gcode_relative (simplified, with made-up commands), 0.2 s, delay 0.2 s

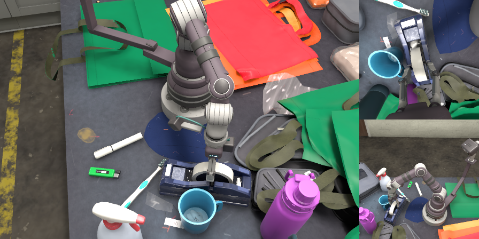R 211 176 114, 0 1 -100, -91 -41 0, 40. Camera 562 309 777, -51 -32 -80, -53 85 0

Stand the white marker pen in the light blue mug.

G91 G1 X15.2 Y-41.6 Z0.2 A3.3 B2.1 C6.6 S40.1
